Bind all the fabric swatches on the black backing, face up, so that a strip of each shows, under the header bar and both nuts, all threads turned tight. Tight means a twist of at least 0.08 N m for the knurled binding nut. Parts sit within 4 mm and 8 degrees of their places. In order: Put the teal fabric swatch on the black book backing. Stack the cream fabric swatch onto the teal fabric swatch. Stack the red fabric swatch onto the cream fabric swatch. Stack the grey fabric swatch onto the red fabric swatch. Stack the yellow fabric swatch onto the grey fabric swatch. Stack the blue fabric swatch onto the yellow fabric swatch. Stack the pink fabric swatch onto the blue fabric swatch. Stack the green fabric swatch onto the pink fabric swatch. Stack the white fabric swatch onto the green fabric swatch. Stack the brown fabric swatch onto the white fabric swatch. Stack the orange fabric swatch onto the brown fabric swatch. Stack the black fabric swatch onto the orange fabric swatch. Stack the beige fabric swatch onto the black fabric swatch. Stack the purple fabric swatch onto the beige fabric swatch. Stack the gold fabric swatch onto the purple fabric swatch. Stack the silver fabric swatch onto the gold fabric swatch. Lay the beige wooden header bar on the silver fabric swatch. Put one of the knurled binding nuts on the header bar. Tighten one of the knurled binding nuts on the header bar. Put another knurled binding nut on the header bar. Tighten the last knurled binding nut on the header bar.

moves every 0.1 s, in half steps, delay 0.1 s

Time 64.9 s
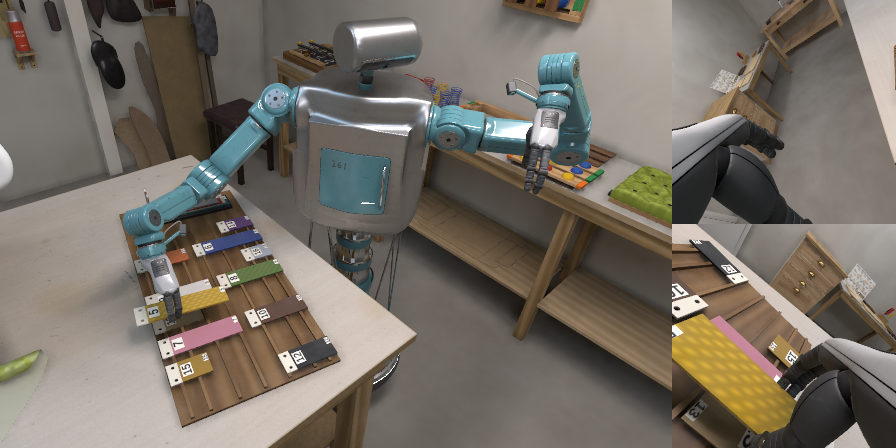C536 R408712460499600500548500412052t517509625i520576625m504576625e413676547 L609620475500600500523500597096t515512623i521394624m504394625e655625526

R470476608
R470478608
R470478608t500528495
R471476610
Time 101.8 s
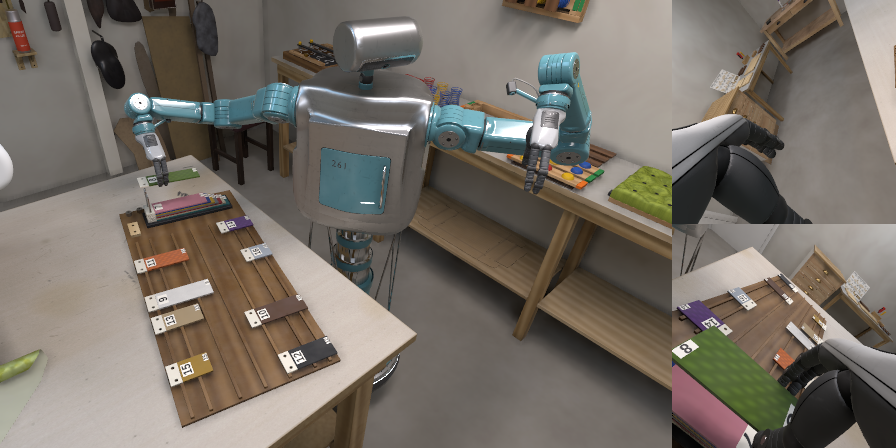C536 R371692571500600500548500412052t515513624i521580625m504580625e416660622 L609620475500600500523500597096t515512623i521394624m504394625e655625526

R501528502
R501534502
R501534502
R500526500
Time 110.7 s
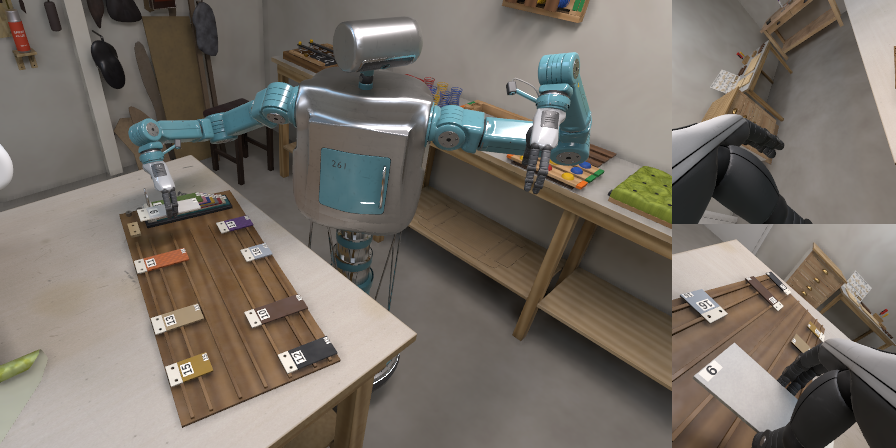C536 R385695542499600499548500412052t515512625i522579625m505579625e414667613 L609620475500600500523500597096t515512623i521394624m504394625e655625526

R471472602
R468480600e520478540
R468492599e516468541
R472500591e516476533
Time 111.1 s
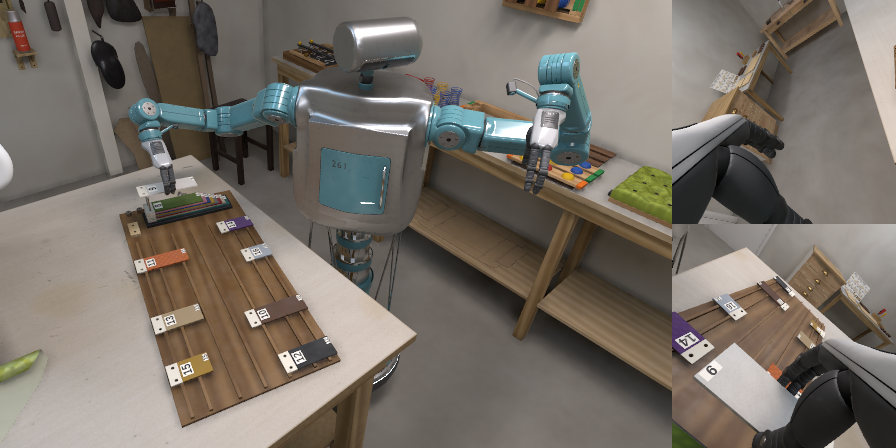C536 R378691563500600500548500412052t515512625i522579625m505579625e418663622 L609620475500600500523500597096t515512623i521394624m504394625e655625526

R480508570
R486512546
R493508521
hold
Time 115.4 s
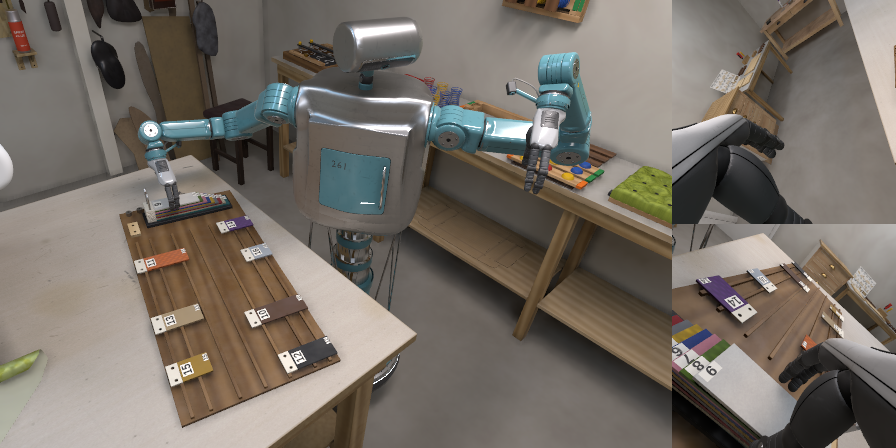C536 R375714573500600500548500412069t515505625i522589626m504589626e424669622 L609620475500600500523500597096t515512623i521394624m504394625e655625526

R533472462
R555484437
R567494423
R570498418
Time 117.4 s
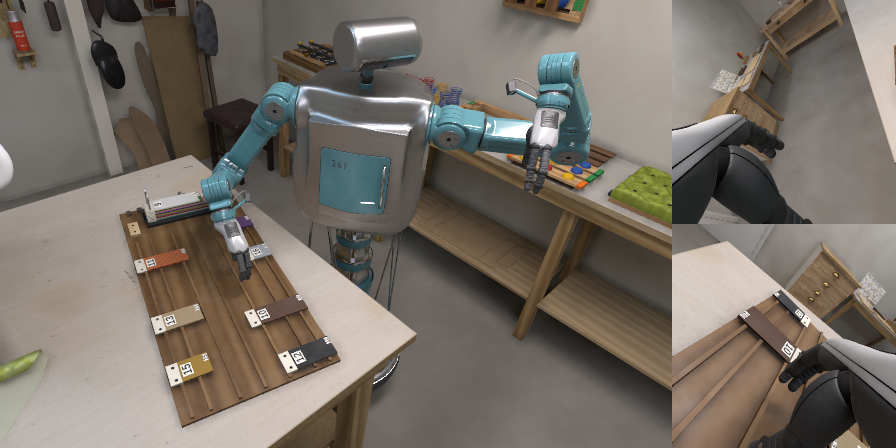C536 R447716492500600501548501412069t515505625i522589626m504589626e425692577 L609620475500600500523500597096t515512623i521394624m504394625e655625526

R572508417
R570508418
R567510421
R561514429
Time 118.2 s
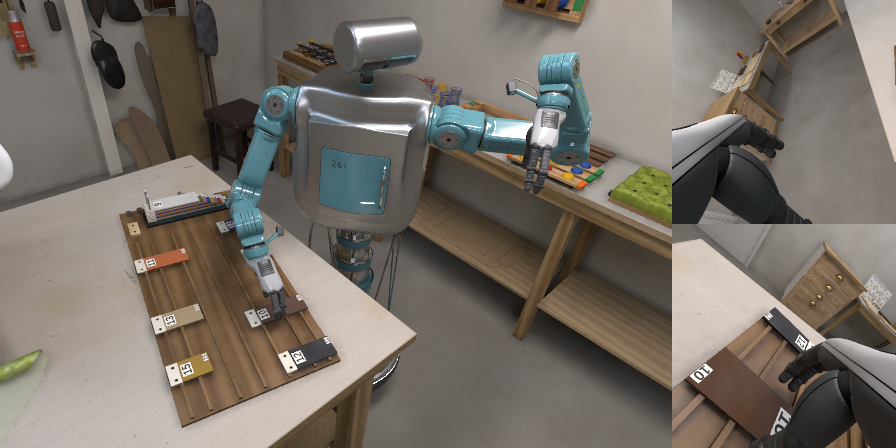C536 R469722467500600500548500412069t515505625i522589626m504589626e439696553 L609620475500600500523500597096t515512623i521394624m504394625e655625526

hold
hold
R500510500t500504500i500496500m500495500
R501518502
R501522502i500496500m500495500
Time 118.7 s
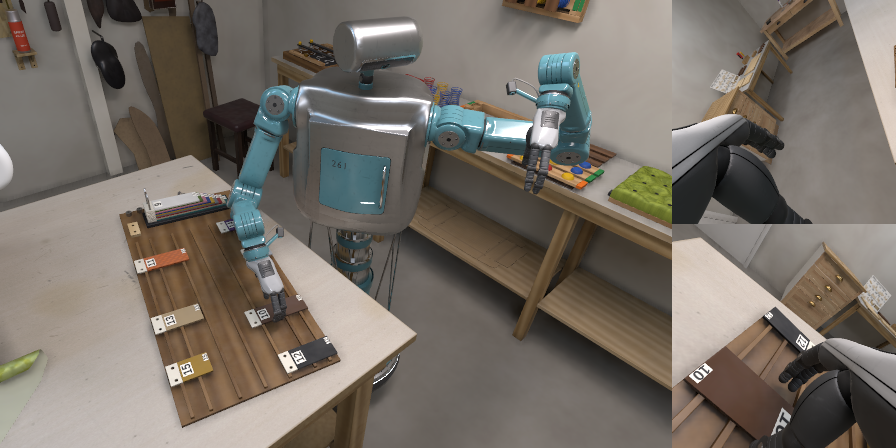C536 R469723467500600500548500412065t516506625i521587626m504586626e439696554 L609620475500600500523500597096t515512623i521394624m504394625e655625526

R500518500t500503500i500495500m500495500
R500512500t500503500i500495500m500495500
Rt499503500i500495500m500494500
Rt499499500i500495500m500499500
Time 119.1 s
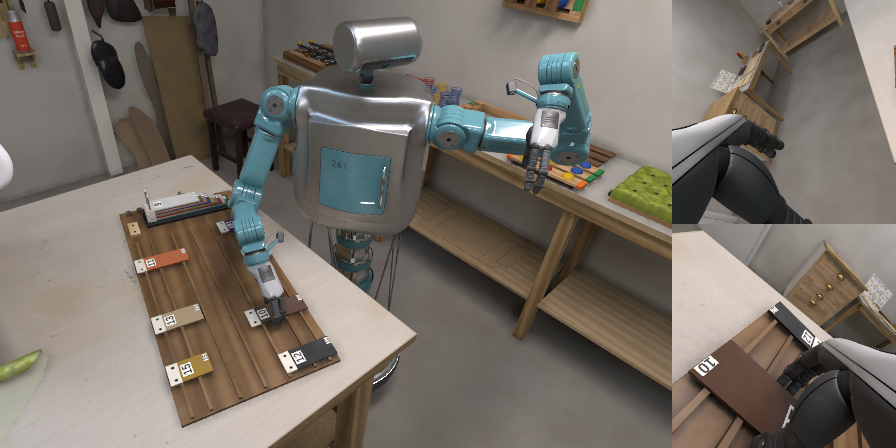C536 R469727467500600500548500412056t516509625i521581626m504580626e439696554 L609620475500600500523500597096t515512623i521394624m504394625e655625526

Rt500503500i500498500m500498499
Rt501515499i499493499m500495499
Rt502525497i499487498m500492498
Rt502528495i499484497m500491498
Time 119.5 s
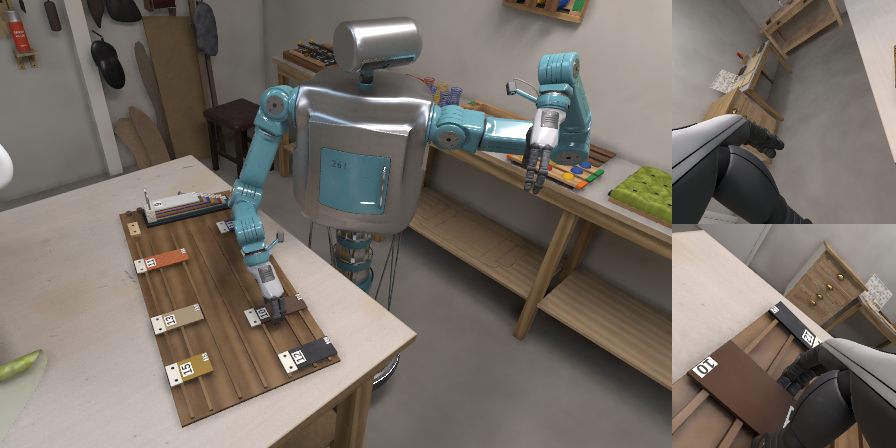C536 R469727467500600500548500412053t515510625i521579625m504579625e439696554 L609620475500600500523500597096t515512623i521394624m504394625e655625526

Rt502528495i500482497m500489498
hold
R500496500
R500478500e503502497
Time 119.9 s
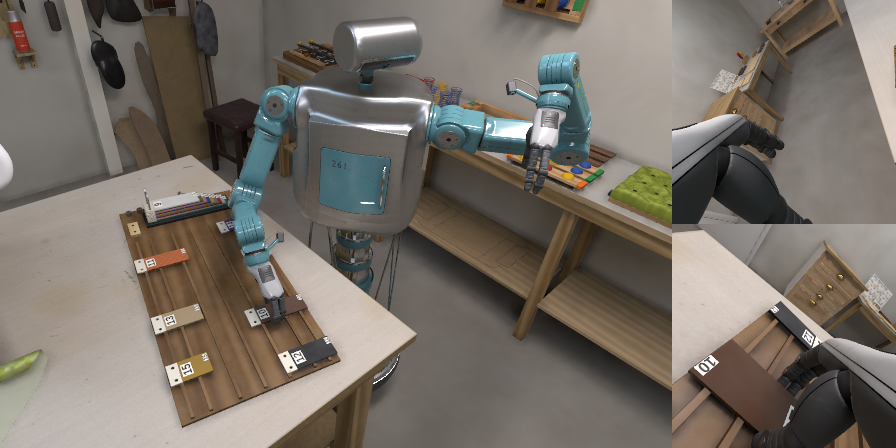C536 R469726467500600500548500412052t516511625i521579625m504579626e439696554 L609620475500600500523500597096t515512623i521394624m504394625e655625526

R495460505
R474452526
R448452550
R432462569
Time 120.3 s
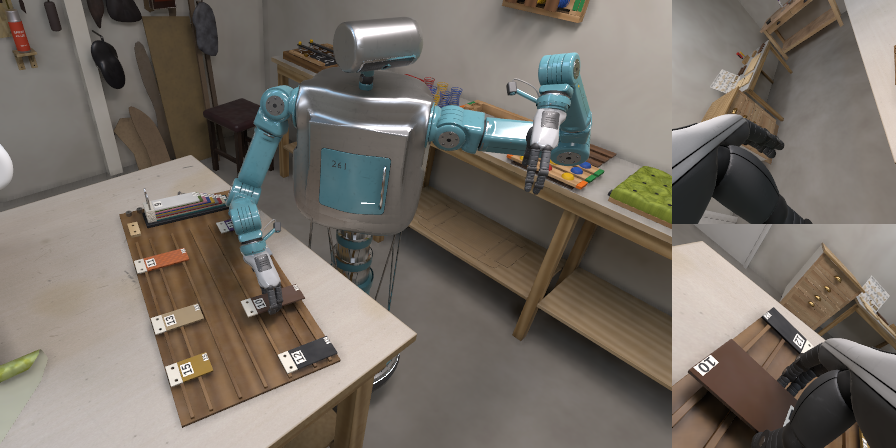C536 R463717473500600500548500412052t516511625i522578625m504579626e435695557 L609620475500600500523500597096t515512623i521394624m504394625e655625526

R426472577
R422476578
R420476579e455476583
R421476581e461474584
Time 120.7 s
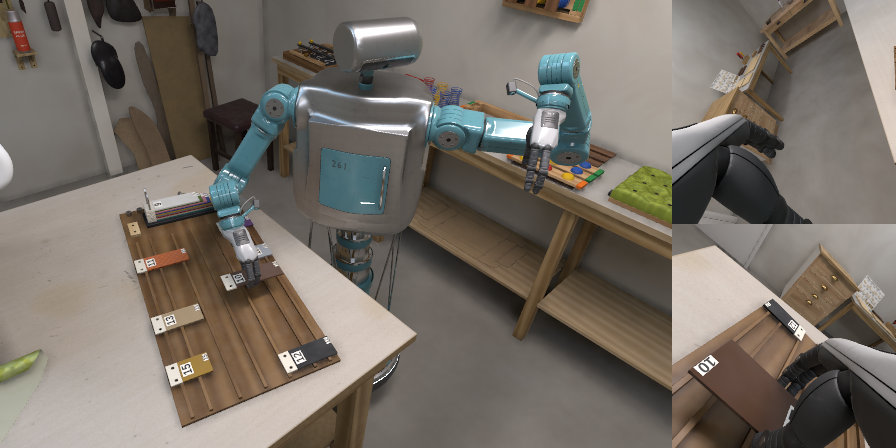C536 R447711489500600500548500412052t516511625i522578625m504579626e424691574 L609620475500600500523500597096t515512623i521394624m504394625e655625526

R423476580e468470584
R423476580
R423476580
R423476580
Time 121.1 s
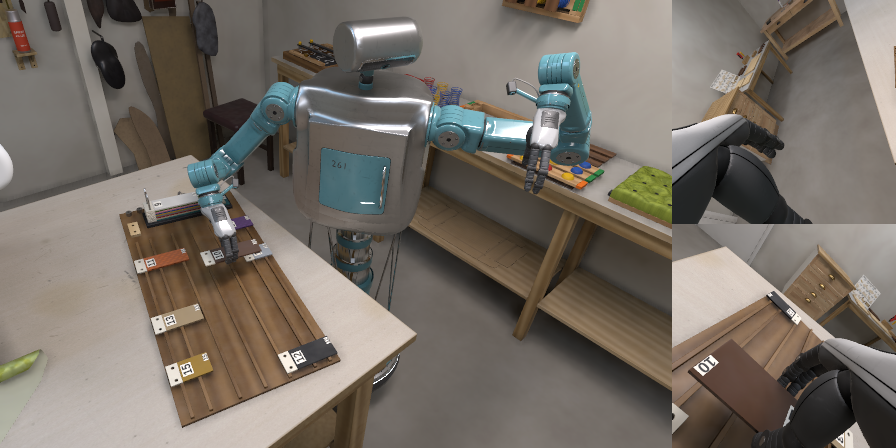C536 R428705508500600500548500412052t516511625i522578625m504579626e418684592 L609620475500600500523500597096t515512623i521394624m504394625e655625526

R423476582e505476569
R423478582
R426478583
R426476583
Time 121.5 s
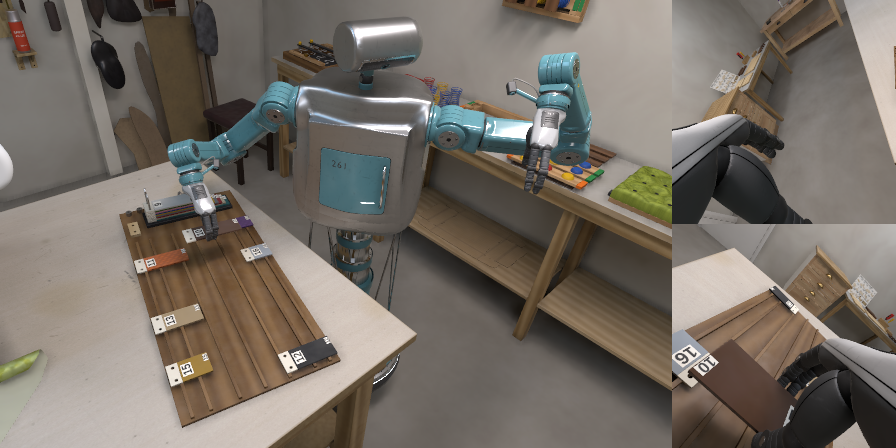C536 R414701523500600499548500412052t516511625i522578625m504579626e419679605 L609620475500600500523500597096t515512623i521394624m504394625e655625526

R426476585
R425478586
R425478586
R426478585e499472532
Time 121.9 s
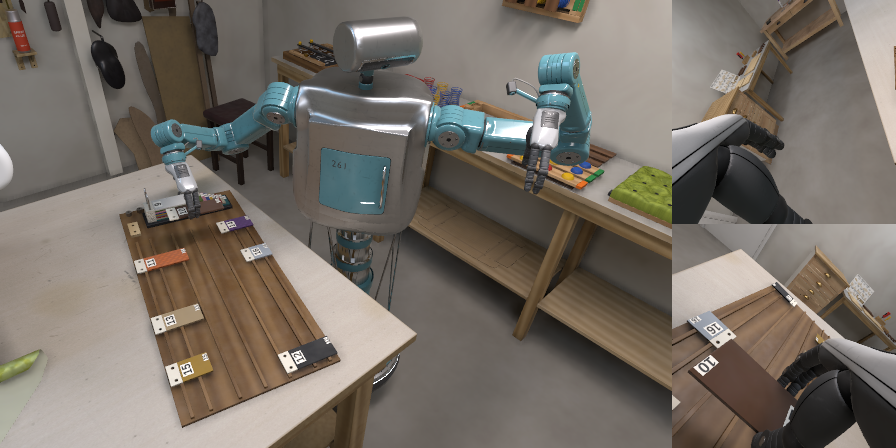C536 R399695541500600499548500412052t516511625i522578625m504579626e421675613 L609620475500600500523500597096t515512623i521394624m504394625e655625526

R426478585e493460535
R425482586e488450537
R425486586t500528495e486448533
R428492583e488458522
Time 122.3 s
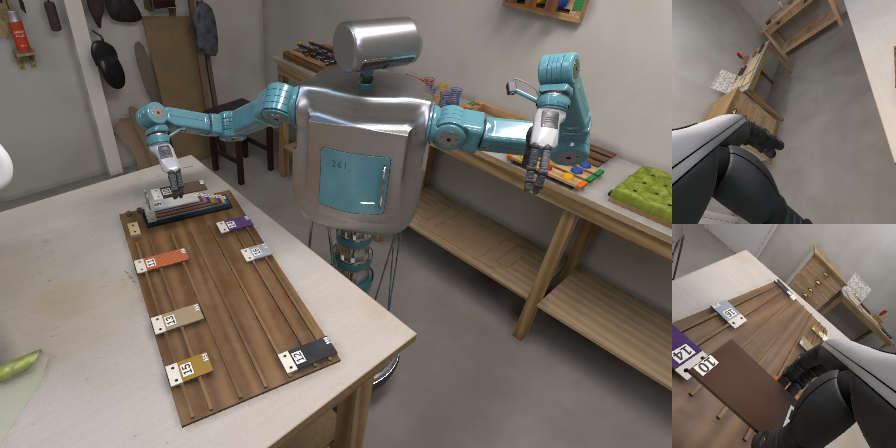C536 R383691559500600500548500412052t516511625i522578625m504579626e419666620 L609620475500600500523500597096t515512623i521394624m504394625e655625526

R432500575e486456518
R447508556e487464512
R465512537e491480505
R485510519
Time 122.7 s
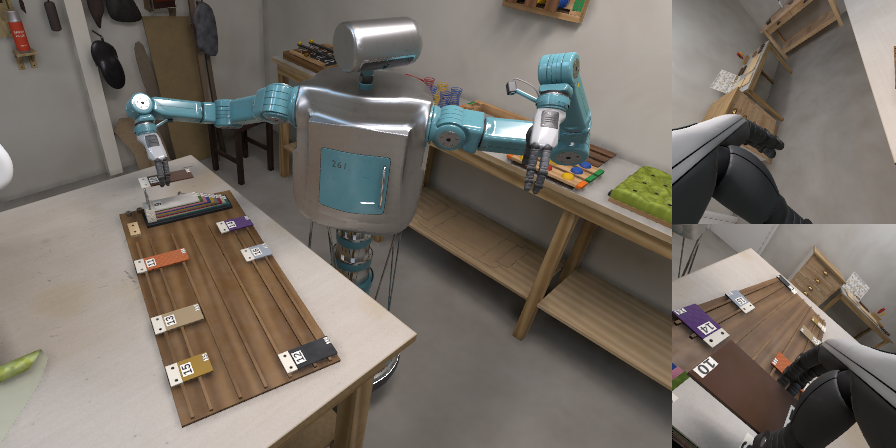C536 R371692571500600500548500412052t514512625i522578625m504579626e416659623 L609620475500600500523500597096t515512623i521394624m504394625e655625526

hold
hold
Rt503528495
R500502500
R500514500
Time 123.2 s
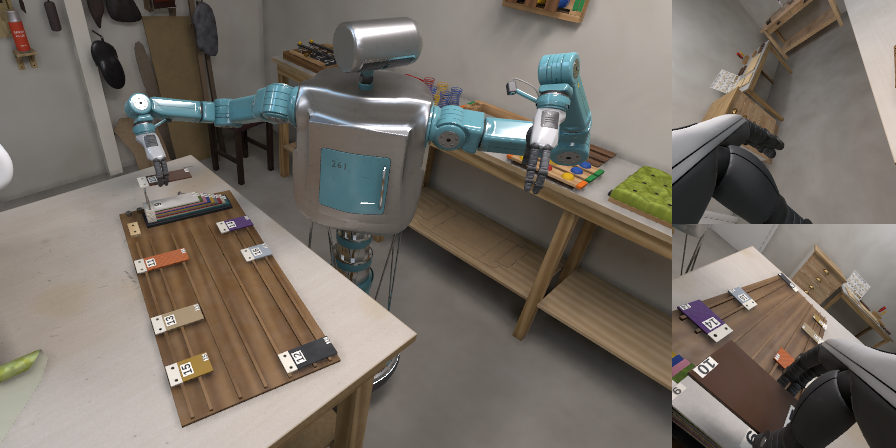C536 R371693572500600500548500412052t515511625i522578625m504579626e416659623 L609620475500600500523500597096t515512623i521394624m504394625e655625526

R501526498
R502532499
R500532500
R500528500
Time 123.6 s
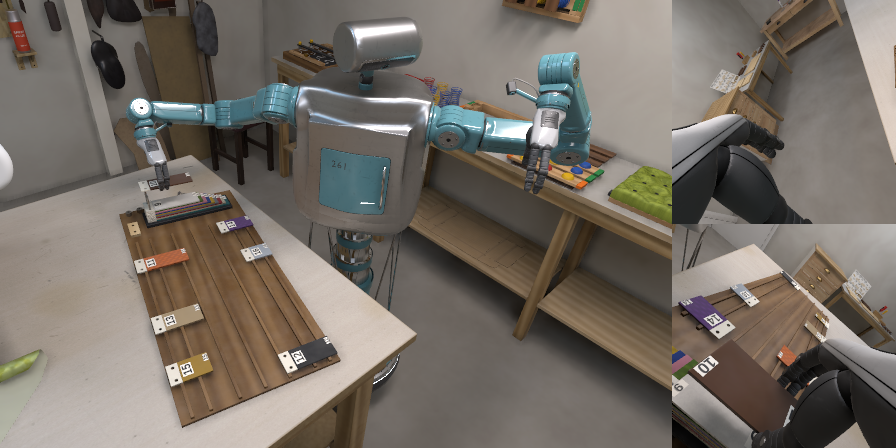C536 R371699572500600500548500412052t515511625i522578625m504579626e417661623 L609620475500600500523500597096t515512623i521394624m504394625e655625526

R500518500
R500508500
R500502500
hold
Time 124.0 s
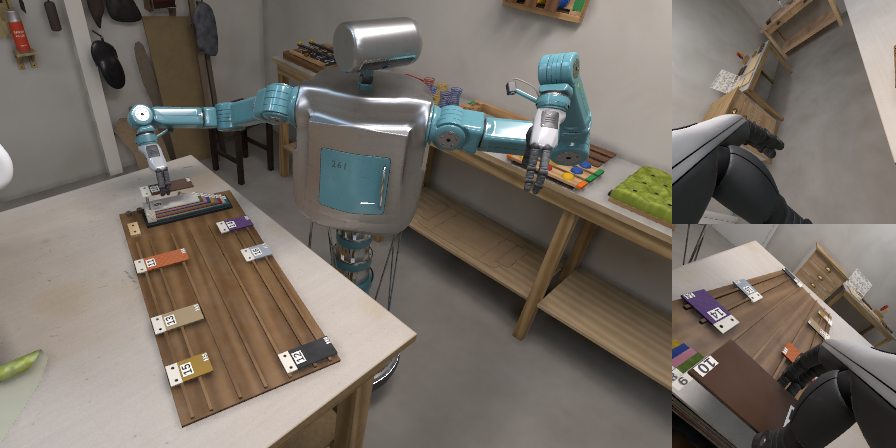C536 R371701572500600500548500412052t515511625i522578625m504579626e418662622 L609620475500600500523500597096t515512623i521394624m504394625e655625526

hold
R500514500
R500532500
R500546500
R499552498
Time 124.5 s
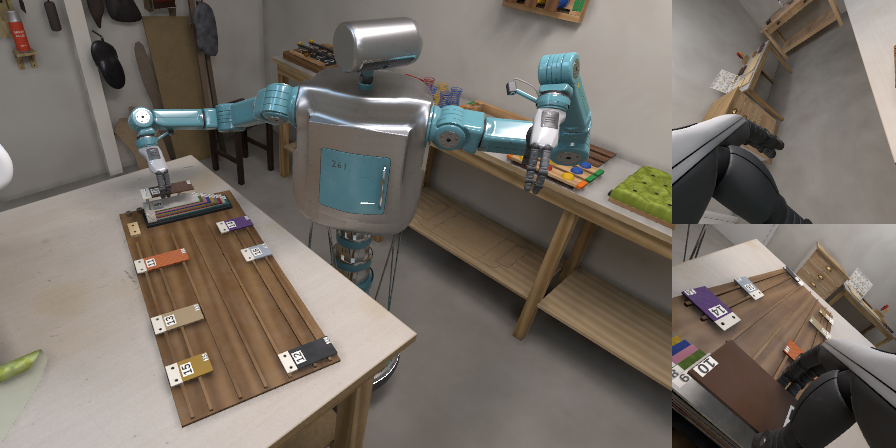C536 R371706572500600500548500412052t515511625i522578625m504579626e418664622 L609620475500600500523500597096t515512623i521394624m504394625e655625526

R499544498
R500532500
R502516499
hold
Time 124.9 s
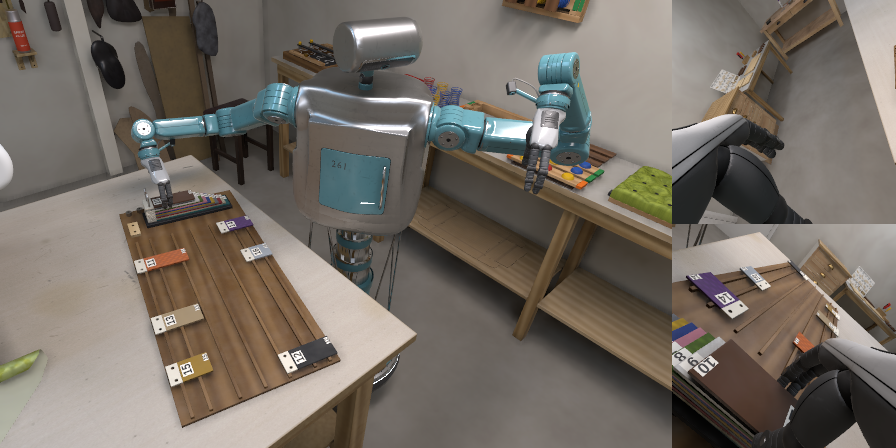C536 R371714571500600500548500412052t515511625i522578625m504579626e419666621 L609620475500600500523500597096t515512623i521394624m504394625e655625526

hold
hold
Rt501514499i499491499m500494499
R500502500t500499500i500499500m500499500
Ri500501500m500501500
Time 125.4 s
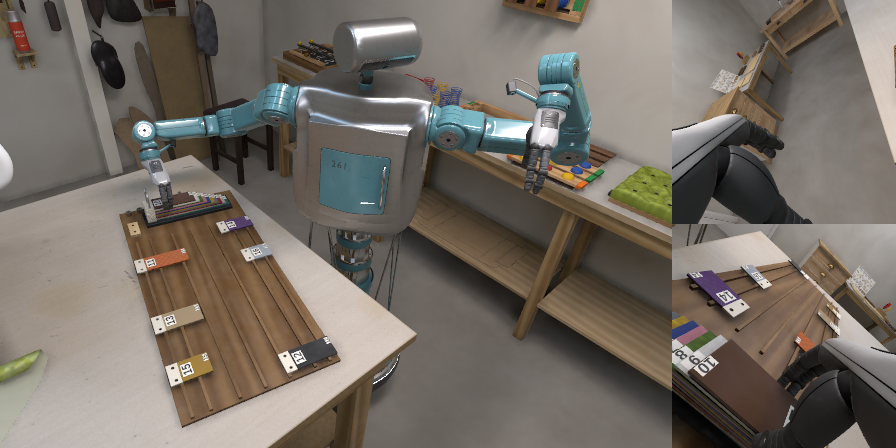C536 R371714571500600500548500412054t515510625i521579626m504579626e419666621 L609620475500600500523500597096t515512623i521394624m504394625e655625526

Rt500499500i500502500m500502500
Rt500499500i500503500m500503500
Rt500498500i500503500m500503500
Rt500494500i500508500m500508500
Rt500496500
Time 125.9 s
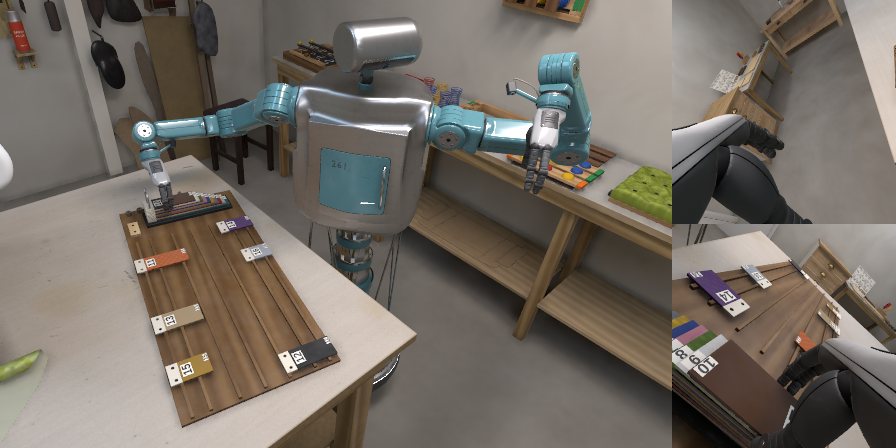C536 R371715571500600500548500412066t515505625i521586626m504586626e419666621 L609620475500600500523500597096t515512623i521394624m504394625e655625526

Rt500498500
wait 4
R498498501
R499486498
R502470493
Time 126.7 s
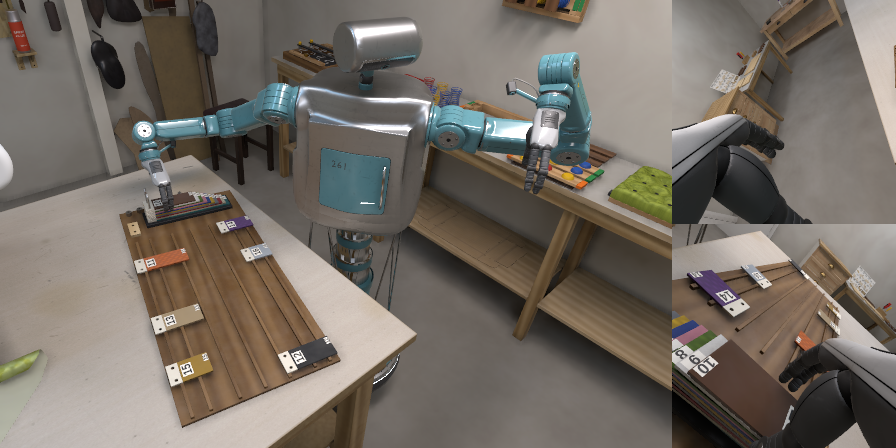C536 R371713571500600500548500412069t515504625i521589626m504589626e419666621 L609620475500600500523500597096t515512623i521394624m504394625e655625526

R513468471
R526478437
R533490410e489506484
R536498398e483506476
